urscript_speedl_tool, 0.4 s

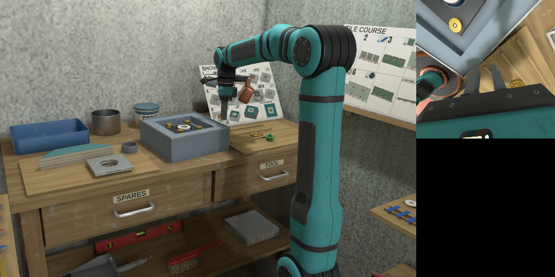R 75 396 1379, -1 100 0, -2 0 100, 26. Camera 517, 1 34 94, 100 -3 0

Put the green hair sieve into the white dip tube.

speedl(in_tool([-0.233, 0.040, 0.011, 0.00, 0.00, 0.00]), a=5)
rq_move(195)
